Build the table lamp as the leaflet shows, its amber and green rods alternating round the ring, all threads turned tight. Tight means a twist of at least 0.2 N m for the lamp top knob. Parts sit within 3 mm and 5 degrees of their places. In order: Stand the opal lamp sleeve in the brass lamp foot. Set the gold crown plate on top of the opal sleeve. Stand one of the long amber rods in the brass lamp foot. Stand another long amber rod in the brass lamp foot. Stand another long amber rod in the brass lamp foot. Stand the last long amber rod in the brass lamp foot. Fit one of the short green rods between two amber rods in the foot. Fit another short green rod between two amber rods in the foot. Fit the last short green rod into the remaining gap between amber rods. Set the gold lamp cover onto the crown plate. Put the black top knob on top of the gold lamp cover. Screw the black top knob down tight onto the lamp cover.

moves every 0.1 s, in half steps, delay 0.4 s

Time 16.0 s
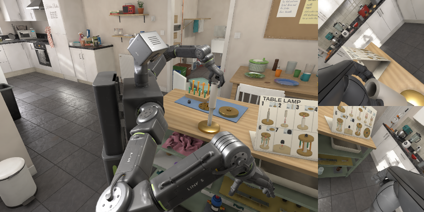C527 R562614337500600500599500517081t513490603i518589604m503590605r489590602l476588586e475604318 L578590491501600501416500554035t513486604i520439605m505438605r492465547l482465542e507556557

L497520501
L496542503
L496562503e503518508
L497578501e505522509
L497588501e506526510
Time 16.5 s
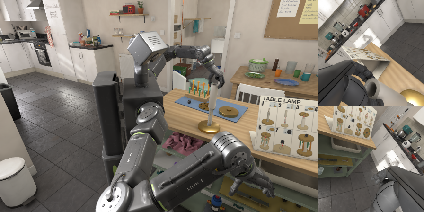C527 R562614337500600500599500517081t513490603i518589604m503590605r489590602l476588586e475604318 L578591491501600501416500554035t513486604i520439605m505438605r492465547l482465542e507557557

L497594501e509528509
L497594501
L496584500
L497572501t502486498i499507499m500508498r500499500
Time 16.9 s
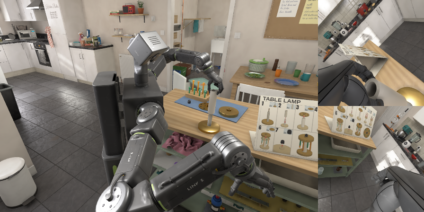C527 R562614337500600500599500517081t513490603i518589604m503590605r489590602l476588586e475604318 L578604491500600501416500554035t513486604i520439605m505438605r492465547l482465542e508561559

L497552501t501495500i500502500m500503500r500499500
L496534503t500501500i500499500m500499500r500501500
L497518501t499501500i500499500m500498500r500501500
Lt499501500i500498500m500498500
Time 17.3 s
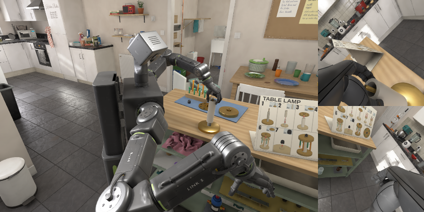C527 R562614338500600500599500517081t513490603i518589604m503590605r489590602l476588586e475604318 L578617491500600501416500554035t513486604i520439605m505438605r492465547l482465542e509564560

Lt500502500i500498500m500498500
L497500501t500505500i500494500m500495500r500500501l500501501
Lt500504500m500495500r500501503l501502502
Lt499501500r500501506l500501503
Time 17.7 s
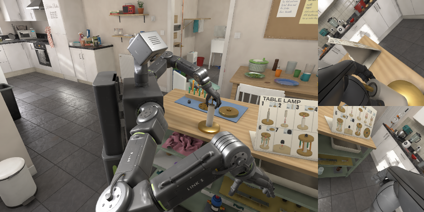C527 R562614337500600500599500517081t513490603i518589604m503590605r489590602l476588586e475604318 L578623491501600501416500554039t513488605i520437605m506436605r492465547l482465542e510567560

L497492501l501502504
L497484501l500501505
L497464501r500500502
L497440501
